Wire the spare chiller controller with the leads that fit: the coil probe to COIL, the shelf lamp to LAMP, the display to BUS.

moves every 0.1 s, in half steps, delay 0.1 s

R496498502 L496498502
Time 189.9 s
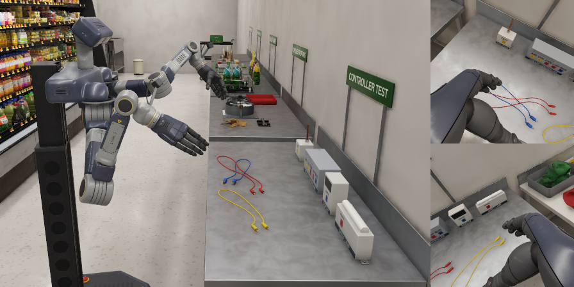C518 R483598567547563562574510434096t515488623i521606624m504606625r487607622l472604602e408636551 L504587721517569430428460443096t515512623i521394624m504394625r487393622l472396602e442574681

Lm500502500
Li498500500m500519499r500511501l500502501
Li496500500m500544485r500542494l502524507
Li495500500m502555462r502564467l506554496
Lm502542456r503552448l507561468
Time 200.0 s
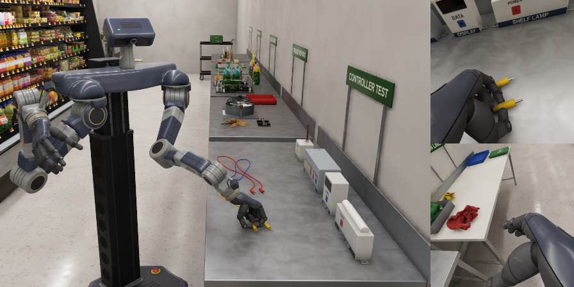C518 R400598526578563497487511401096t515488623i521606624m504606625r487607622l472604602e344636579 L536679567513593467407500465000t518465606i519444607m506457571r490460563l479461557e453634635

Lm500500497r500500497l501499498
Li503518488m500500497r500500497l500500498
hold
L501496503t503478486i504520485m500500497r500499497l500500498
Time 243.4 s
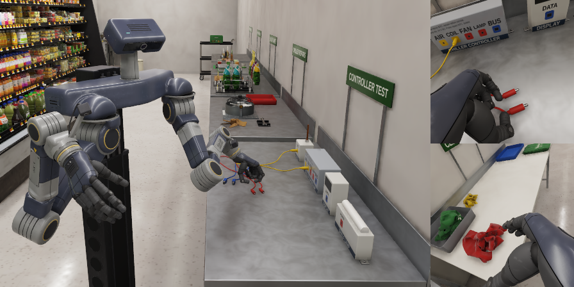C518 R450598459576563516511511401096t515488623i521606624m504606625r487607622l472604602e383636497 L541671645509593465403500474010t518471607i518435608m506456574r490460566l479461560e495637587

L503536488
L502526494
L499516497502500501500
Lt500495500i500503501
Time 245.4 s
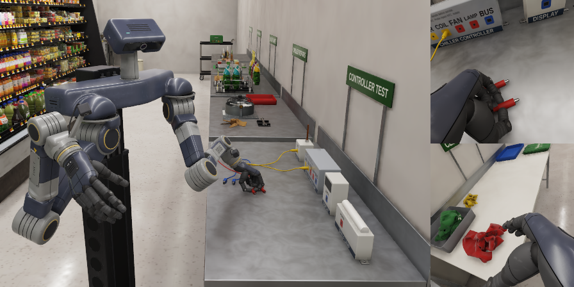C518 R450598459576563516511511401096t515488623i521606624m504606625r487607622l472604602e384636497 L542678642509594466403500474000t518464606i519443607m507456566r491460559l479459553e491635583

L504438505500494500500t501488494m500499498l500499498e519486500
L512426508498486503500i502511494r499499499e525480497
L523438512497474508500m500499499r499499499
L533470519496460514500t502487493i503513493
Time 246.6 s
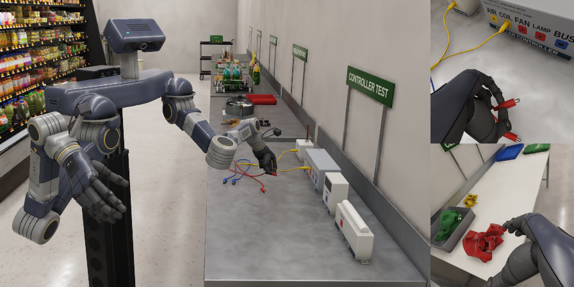C518 R450598459576563516511511401096t515488623i521606624m504606625r487607622l472604602e384636497 L563663652516592463456473414000t518464606i519443608m507455563r490457556l478458551e507613580

L540504523486450508500t502486492i503514491l500500499
L544506523485450505500t502483490i502517489
L554512520486456503500t504480487i500518487
L566520516489466502500
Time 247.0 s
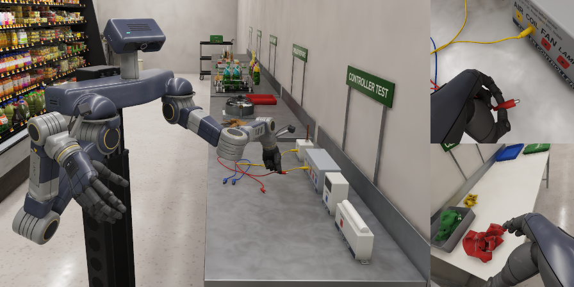C518 R450598459576563516511511401096t515488623i521606624m504606625r487607622l472604602e384636497 L573664657526589461491462408000t516464606i519444608m507455562r490457556l478458551e516607585

L563522509493480500500t504479486i504519486m500500501l501500501e533496533
L547520504497492498500t504479486i504520486
L529512502
Lt504482490i504517489m500500499r500500499
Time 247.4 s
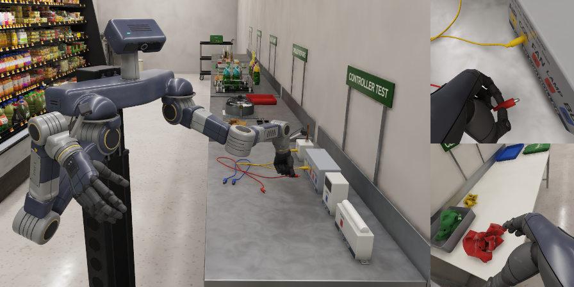C518 R450598459576563516511511401096t515488623i521606624m504606625r487607622l472604602e383636497 L586669658530587461503458409000t517464606i519444608m507455563r490457556l478458551e523606591

Lt503487493i502513492m500500498l500500499
Lt502489494i502512493m500500499
hold
hold
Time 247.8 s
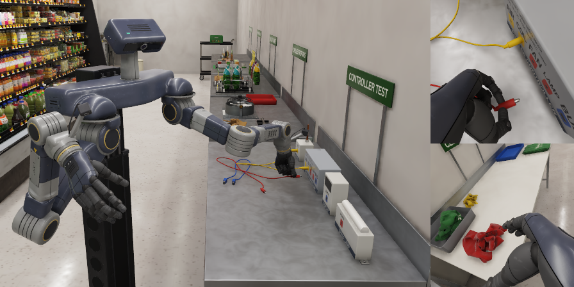C518 R450598459576563516511511401096t515488623i521606624m504606625r487607622l472604602e383636497 L586669659531587461503458409000t518464606i520443608m507455562r490457555l478458550e523607592

hold
L522500502500494507500
L546500503499492513500
L547500504500494512500
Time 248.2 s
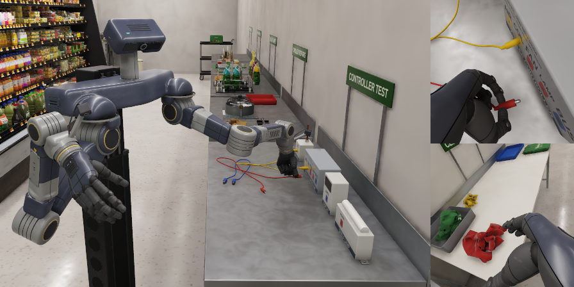C518 R450598459576563516511511401096t515488623i521606624m504606625r487607622l472604602e383636497 L590669658528588462507458409000t517464606i521444608m507455562r490457555l478458550e524607594

L539500506500494507500t503485491i500514491
L528500504t503486492
L519498500t503488493i500512493
L514498500500500500500
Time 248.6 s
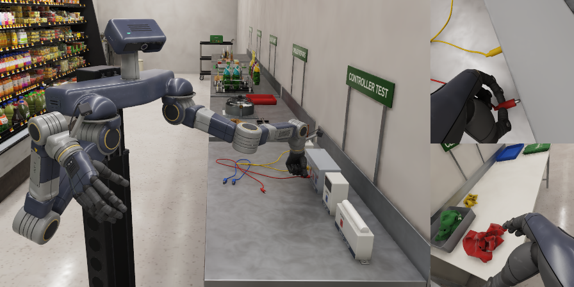C518 R450598459576563516511511401096t515488623i521606624m504606625r487607622l472604602e383636497 L598669659525589462512459410000t517464606i521444608m507455562r490457555l478458550e529606600

L512498500
L508500503t503485491i501514491
Lt504483489i502516489
Lt505480487i503518487
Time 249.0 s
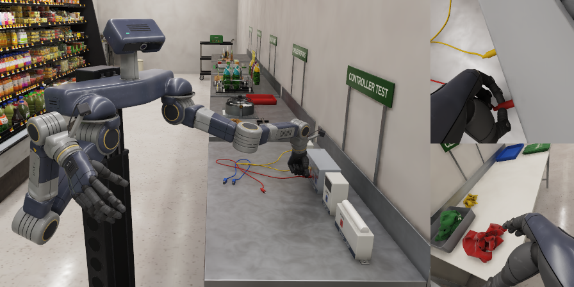C518 R450598459576563516511511401096t515488623i521606624m504606625r487607622l472604602e383636497 L599669659525589463513459410000t516464606i520443608m507455562r490457555l478458550e530607602

Lt506478485i504520485
Lt506476484i505522484
Lt506475483i505523483
L506500502
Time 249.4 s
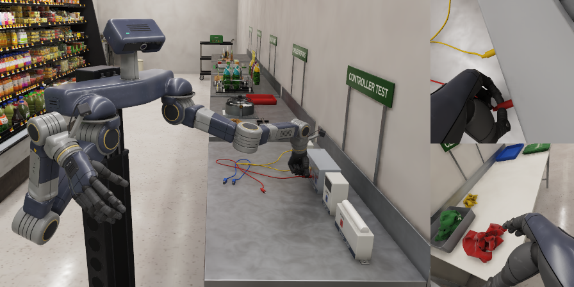C518 R450598459576563516511511401096t515488623i521606624m504606625r487607622l472604602e383636497 L599669659525589463512459410000t516464606i519444608m507455562r490457555l478458550e530607602

L512498500
L516498501
L517498499
L520498498e506492509
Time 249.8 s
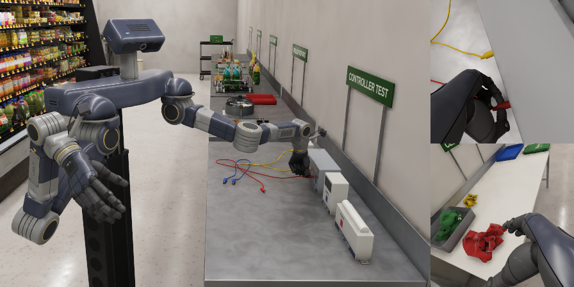C518 R450598459576563516512511401096t515488623i521606624m504606625r487607622l472604602e384636497 L600669659525589463513459410000t515463606i519443608m507455562r490457555l478458550e531607603

L523498498e508490510
L521498497
Lt506476483i505523482
hold
hold
